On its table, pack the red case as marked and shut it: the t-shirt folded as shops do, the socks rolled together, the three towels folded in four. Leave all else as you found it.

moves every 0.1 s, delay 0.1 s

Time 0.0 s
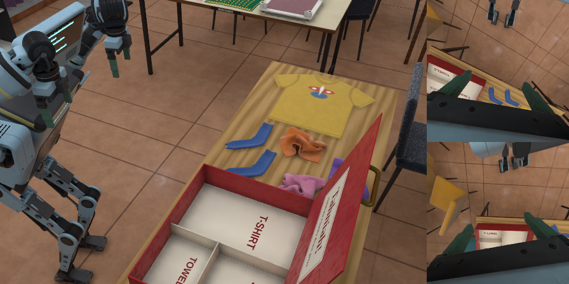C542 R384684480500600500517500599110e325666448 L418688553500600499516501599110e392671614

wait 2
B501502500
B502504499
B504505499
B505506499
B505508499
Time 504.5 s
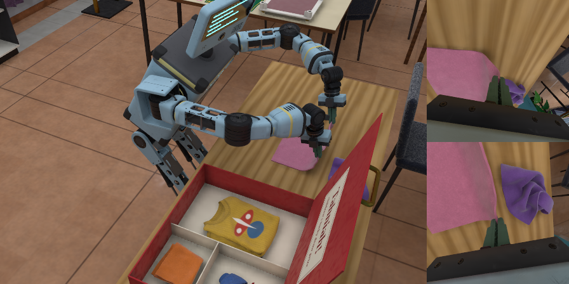C542 R608787542528596498586474456003e520728514 L633787594511592463584472453003e588726680

hold
hold
hold
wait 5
R497498503 L498499503
R494497506 L495497506
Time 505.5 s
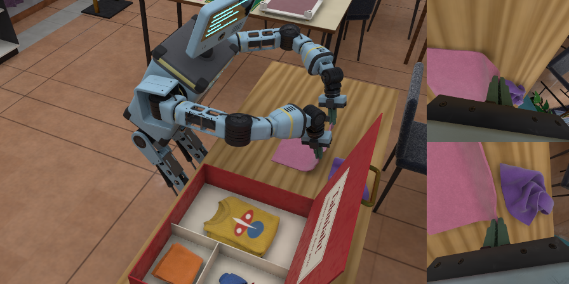C542 R608788542528596498586474456003e520729514 L633788593511592463584471453003e588726679

R491495509 L491495509499500499500
R488494511500501500500 L488494511
R485495511499501499500 L486494510499500499500
R484497510499500498500 L484496509499500499500
R484497508499500498500 L483497509499500498500e496492518
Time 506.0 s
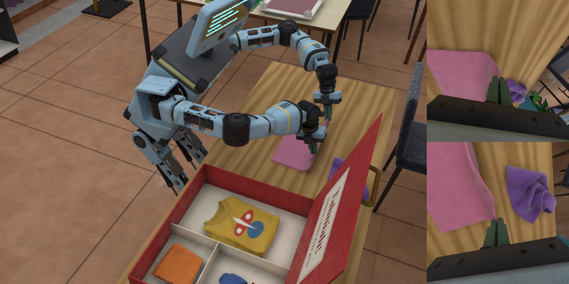C542 R602785546529596497585473455003e518726511 L628785598513592462583469454003e587724687

R483498509499500498500 L483497509498500498500
R482499509499501498500 L483498509498499498500
R483500509499501498500 L483500509499499498500
R484501508499500498500 L483501509499500498500
R483503508499500498500 L483503509498500498500
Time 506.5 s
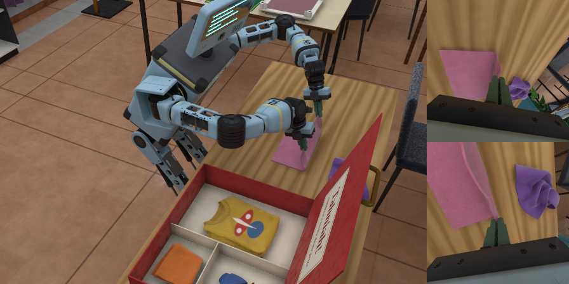C542 R593784551534594495583468455003e514723506 L618784603517590460582465456003e584722696

R483505508498501498500 L484505509498499498500
R484507509498500497500 L484507508499499498500
R484508508499500497500 L484508508499500498500
R485509507499501498500 L485508508498500498500e496503511
R486510507499501498500 L486509507498499498500e496501511
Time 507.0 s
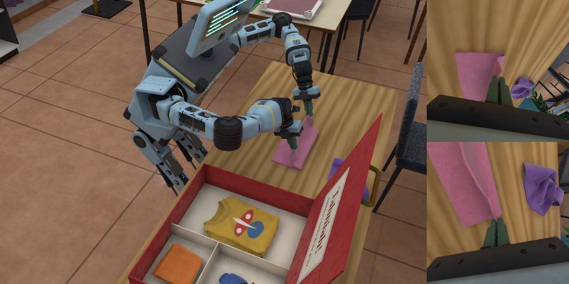C542 R584787556539592492581462456003e511723503 L609787607521588458581460457003e582723704

R486511507498500498500 L486511507498499498500
R487512507498500498500 L486513507499499498500
R488513507499500497500 L487513507499499498500
R488515506499500497500e501503501 L488514506498500498500
R489515505499501498500e501504500 L489515506498500497500
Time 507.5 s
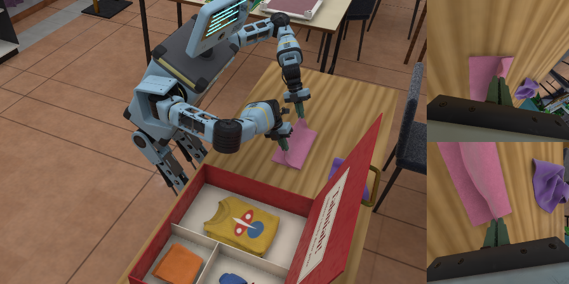C542 R576793559543590490579457456003e510726502 L601793611525586455580456460003e580726709

R490514505498501498500 L490515505498499497500
R490516505498500498500 L490515505498499498500e497518506
R491516505499500497500 L491516505498499498500e496521508
R491517505499500497500 L492517505499499498500e496522507
R494513503 L493513503499500498500e496519506
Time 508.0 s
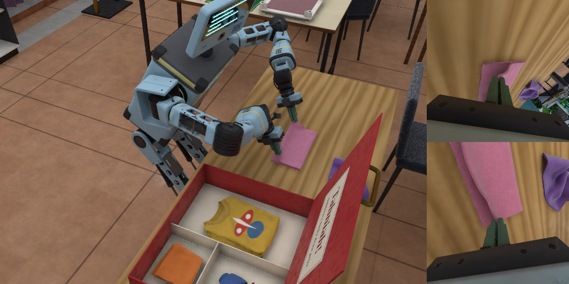C542 R570802562547588488577453457003e511730502 L595802614530583453579450463003e578734713

R496509502499500499500 L496509502
R498504501
R499501500
L500500500
hold
hold
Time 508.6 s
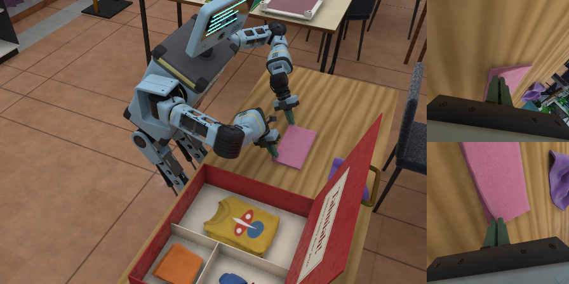C542 R568806563548586487576451457003e512732503 L593806615531582452578449463003e577740715

R500501500 L500501500500499500500
R500502500499500499507 L500502500500499500507e499507501
hold
hold
hold
R500500500500500500511 L500500500500500499511
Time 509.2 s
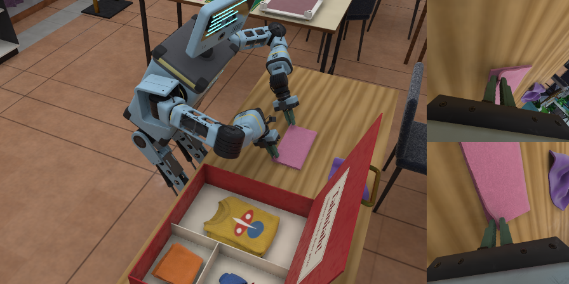C542 R568807563549586486575450458009e512733503 L593807615532582452578449464010e577741715

L499500501
R498499501 L498500501
R496499502 L497499502e497506504
R495499502500500500504 L495498503500500500503e496508505
R494499503 L493498504e496505505
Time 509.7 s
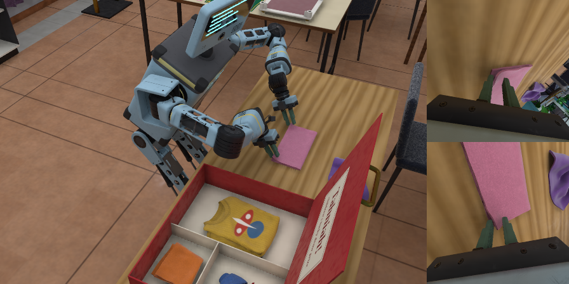C542 R567806564549586486575450458025e512733503 L592806615532582452578448464024e576743716

R492497504 L492498504e496504505
R491495505 L491496504e496503506
R490494505500500500504 L490494505500500501505e496502506
R491490505 L491489505
R493487504 L493487504
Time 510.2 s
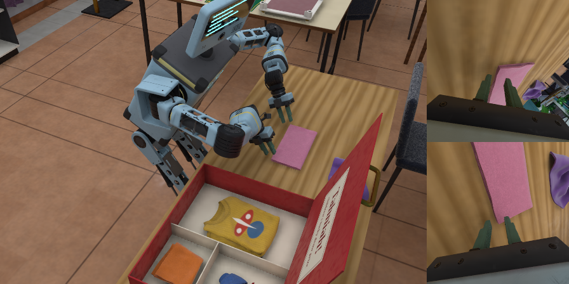C542 R562804566549586486576450458028e512732503 L587804618532582453578449464029e574745719

R497491502 L497491502
R499497500
L500500499
R500500500
L500499500
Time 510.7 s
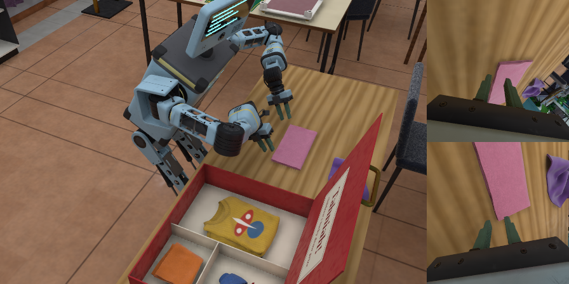C542 R561801567549586486576450458028e512730503 L586801618532582452578449464029e573743720

R501497501502503500500 L502494501499500499500
R503492502503506500504 L505487503499501499503
R505487502504510500500 L508480506500502500500
R507484503506514500500 L512475508500503499504
R508484503506516500503 L514474509500503499500
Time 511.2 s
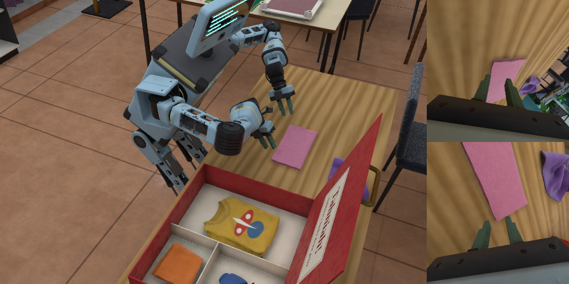C542 R562796567547587485570453446032e512729504 L588794620532581451577448463033e571741723

R508485504506516500506 L516476509500503499500
R509487504506515500500 L517480510500504499500
R510489504506515500500 L519483511501504498500
R510493504506516500500e507498509 L521485510502504497500
R511495504506516500504 L522486510502504497503
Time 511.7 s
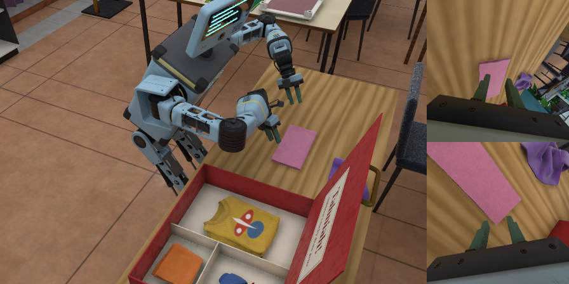C542 R567789570541589483550462423038e515728507 L598782626531581450572446457033e567736729

R512497505506516500500 L524487511502504497500
R512498506506515500500 L526489512502504497500
R514498506506515500500 L529490512502504496500
R515499506506516500504 L529492511503503496500
R515499506506516500500 L523495509502502497500
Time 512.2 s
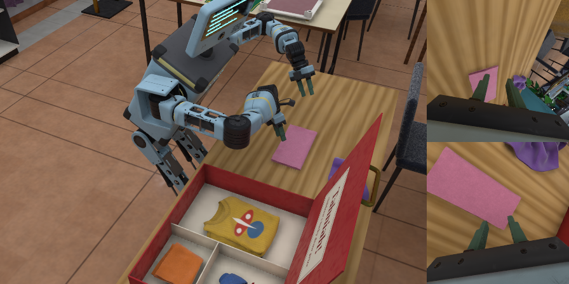C542 R574788573535592482524473407047e519730513 L612776632532581451565443449036e565734731

R515499507506515500500 L516498506501502498500e501496499
R515499508506515500500 L509499504
R515500508506515500503
R515499508506515499500
R513500508506516499500
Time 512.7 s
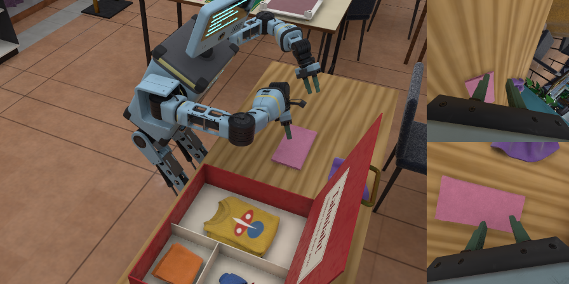C542 R582787577528595484496485401049e524733520 L618774635532581451563443447036e565733730

R512503508506516500500
R511508509506515500500
R511514509506515500500
R510518508506515500500
R508516507505512500500
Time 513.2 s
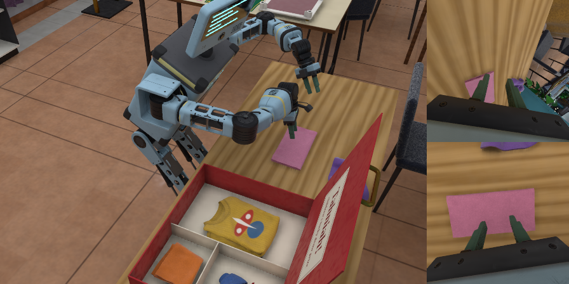C542 R589792582523597488466496406049e527737527 L618775635533581451563443447036e565733730

R505511505503508499500
R502505503501504499500
R501502500
hold
hold
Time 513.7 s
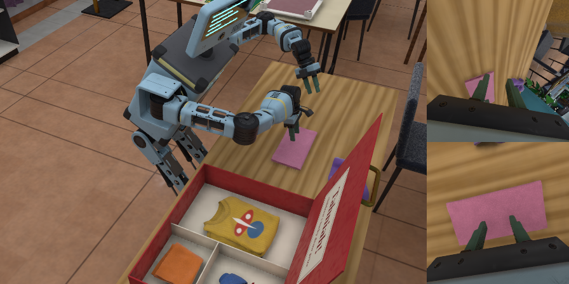C542 R591796584522597489456500410049e528741530 L618775635533581451563443447036e565733730

R501504500
R503508500
R505513500
R505517500
R504519500
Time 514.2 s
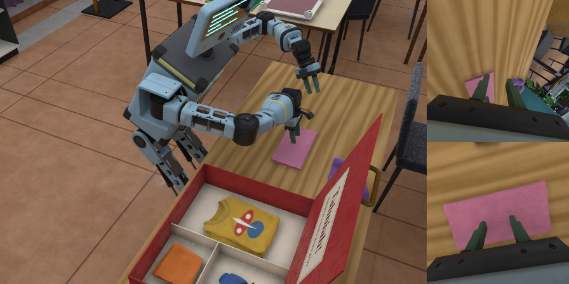C542 R592800584522597489456500410049e528743531 L618775635533581451563443447036e565733730

R502519501
R501516501
R500510500
R500505499
hold
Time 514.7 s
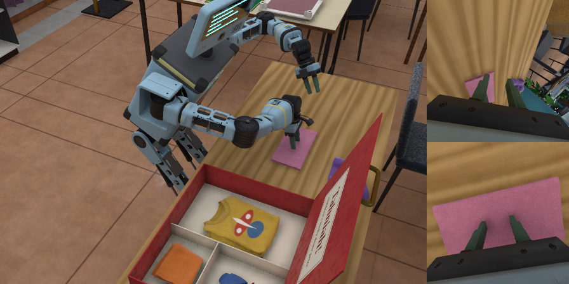C542 R593808584522597489457500410049e528747533 L618775635533581451563443447036e565733730

R500500500
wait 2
R500501500
R501502500
R501503500
R501503499
